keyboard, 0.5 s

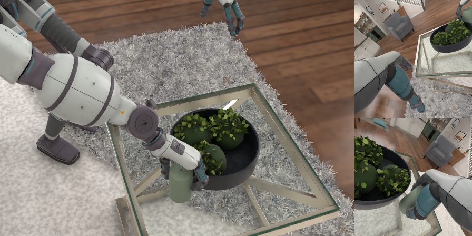R 39 1023 741, 0 100 0, 96 0 -29, 56, tips 22 18 153, 30 92 154, 5 96 155. L 168 897 1317, 0 100 0, -72 0 69, 119, tips 22 14 152, 30 -130 154, 6 -130 154. Camera 1692, 2 72 69, 100 -2 0

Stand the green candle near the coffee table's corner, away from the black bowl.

R> r4 x15
